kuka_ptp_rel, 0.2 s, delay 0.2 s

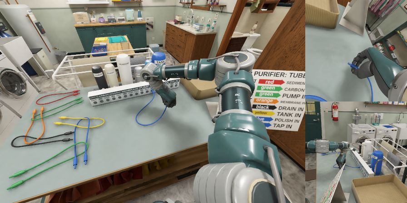R joints 110 61 -123 94 -86 109 -1, 448 -396 923, 6 -4 -100, -85 -53 -3, 8, tips 16 35 124, 23 58 125, 6 59 124, -10 43 56, -22 42 51. Torso joints 653. Base. Head -36 43. Camera 121 -53 1380, 59 -43 -68, -59 -81 0

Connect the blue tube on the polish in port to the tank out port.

PTP_REL {A1 3.05, A2 3.15, A3 -2.78, A4 0.14, A5 -7.66, A6 -4.68, A7 -14.97}
GRIP(0.0)
